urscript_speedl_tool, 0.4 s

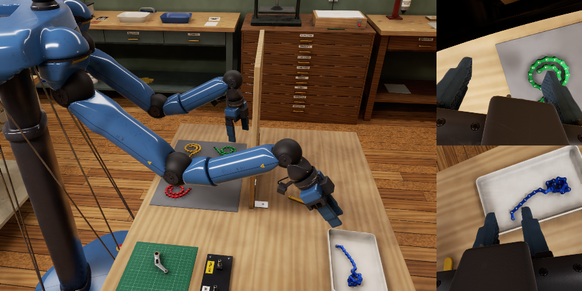R 302 671 732, 61 76 -22, -34 0 -94, 33. L 73 721 1283, 12 99 -2, -55 5 -83, 94. Camera 1642, -1 52 85, 100 1 0

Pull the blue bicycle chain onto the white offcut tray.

speedl(in_tool([0.012, -0.001, -0.026, 0.00, 0.00, 0.00]), a=5) # right
rq_move(2) # right
speedl(in_tool([0.000, 0.000, 0.000, 0.00, 0.00, 0.00]), a=5) # left
rq_move(0) # left
